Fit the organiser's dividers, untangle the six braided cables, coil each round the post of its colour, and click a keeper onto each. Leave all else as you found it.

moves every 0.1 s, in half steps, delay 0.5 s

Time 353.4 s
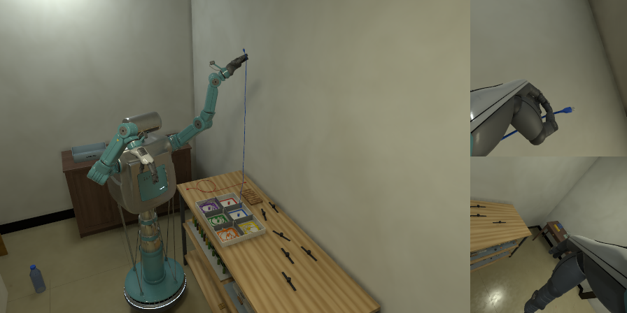C527 R409691568500600500573500431096t515488623i521606624m504606625e347700585 L521580702567444451450515415000t518462607i520449608m507456568e459681709

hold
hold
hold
L504502498
L505504496
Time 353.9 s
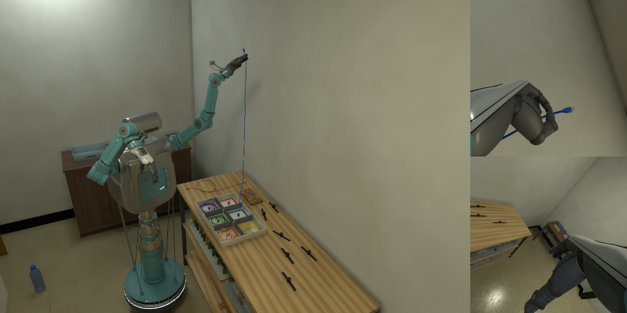C527 R409691568500600500573500431096t515488623i521606624m504606625e347700585 L521580702567444451450515415000t518462607i520449608m507456568e459681709

L509506494
L510506492
L512508491
L511508493
L511510493
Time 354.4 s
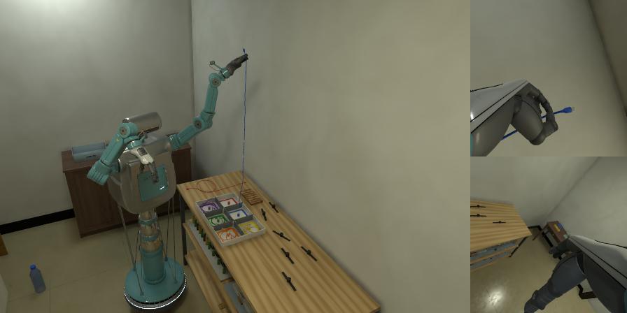C527 R409691568500600500573500431096t515488623i521606624m504606625e347700585 L521580702567443451450515415000t518462607i520449608m507456568e459681709

L511510493
L511508493
L510506492
L510508492
L510508492
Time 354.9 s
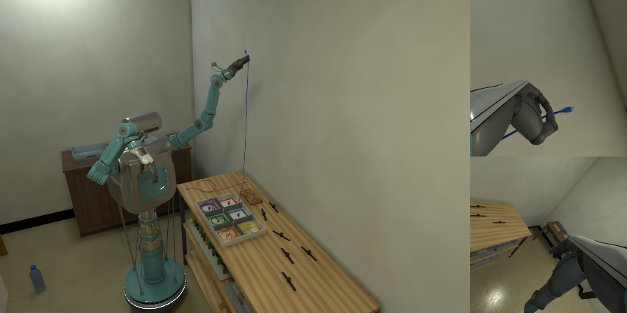C527 R409691568500600500573500431096t515488623i521606624m504606625e347700585 L523582700566443451450515415000t518462607i520449608m507456568e460683709

L511508493
L512508491
L511508493
L510508492
L510508492
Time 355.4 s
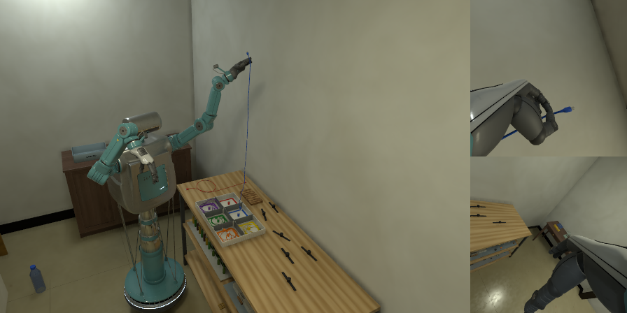C527 R409691568500600500573500431096t515488623i521606624m504606625e347700585 L526584698567443451450515415000t518462607i520449608m507456568e461684708

L510508492
L510506495
L508504495
L504502498
hold
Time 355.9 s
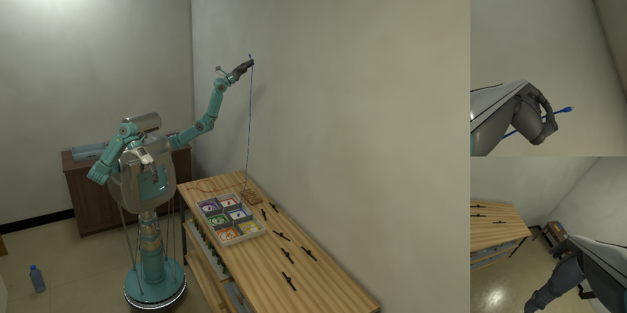C527 R409691568500600500573500431096t515488623i521606624m504606625e347700585 L529586696567444451450515415000t518462607i520449608m507456568e461685708

hold
hold
hold
L500504500
L500510500499500502500
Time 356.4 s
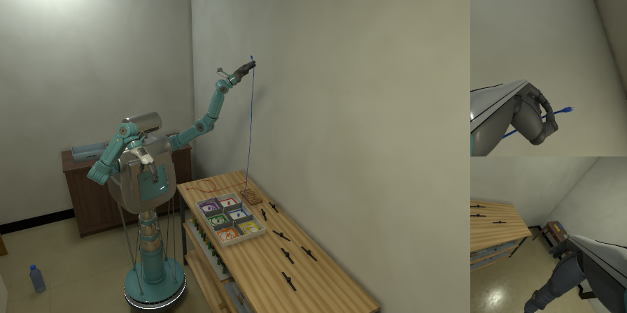C527 R409691568500600500573500431096t515488623i521606624m504606625e347700585 L531587695567443451450515415000t518462607i520449608m507456568e462686708

L500516500
L498520499
L495518497
L491516495500498500500e513522494
L485516491501496503500
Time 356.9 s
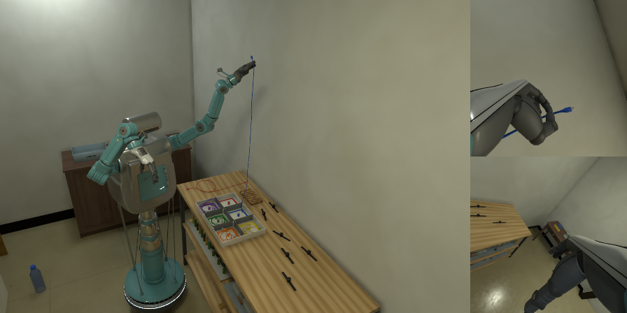C527 R409691568500600500573500431096t515488623i521606624m504606625e347700585 L531588695567444451450515415000t518462607i520449608m507456568e462686707

L477516488501496503500
L467518485501494503500e505522484
L462520486500494504500e508524491
L461518490498494503500e509520496
L462516493498496503500e509518501
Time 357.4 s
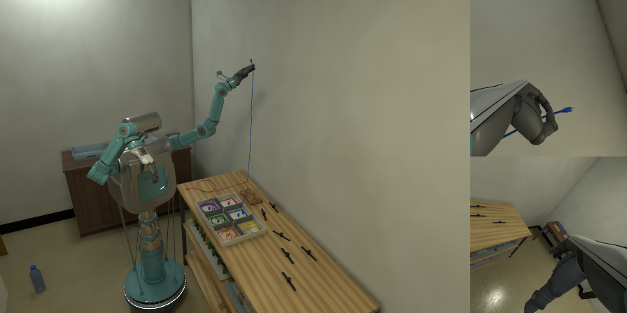C527 R409691568500600500573500431096t515488623i521606624m504606625e347700585 L530592694568444452451514414000t518462607i520449608m507456568e465693705

L463516496e511514505
L463514496501498503500e510512506
L463512496499500502500e506510501
L462510498
L460512501498506499500
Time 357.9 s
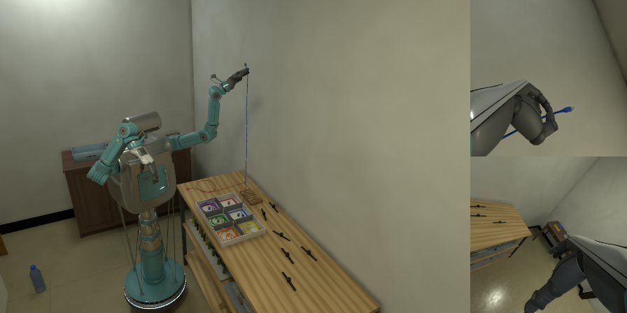C527 R409691568500600500573500431096t515488623i521606624m504606625e347700585 L521597691571446456454512412000t518462607i520449608m507456568e467698702

L457512504498506499500
L458514507498506499500
L461516506498506499500e506514501
L463520507497504498500e508516502
L465524511496500500500e507520500
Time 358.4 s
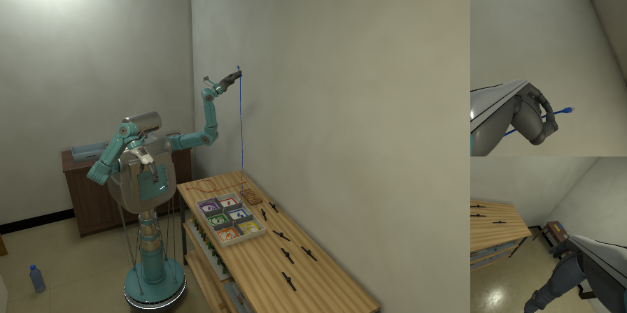C527 R409691568500600500573500432096t515488623i521606624m504606625e347700585 L513601690572447457455511411000t518462607i520449608m507456568e469701702

L467530512496498500500
L467536515494496501500
L471544520493490500500
L474548526493486500500
L481554535493482503500t500497498i500504497
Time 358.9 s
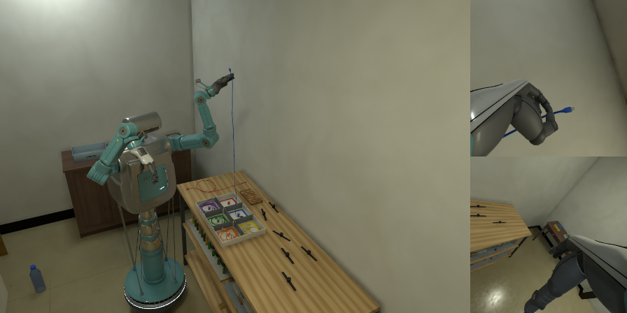C527 R409691568500600500573500431096t515488623i521606624m504606625e347700585 L501605691569444454450509414000t518462607i520449608m507456568e470706701

L484558544492480505500m500500499e516536512
L490562555491480506500t501496498i501505497m500500498e521538520
L495564565491480506500
L502562577493480507500m500500498
L512558587492484509500t500496498
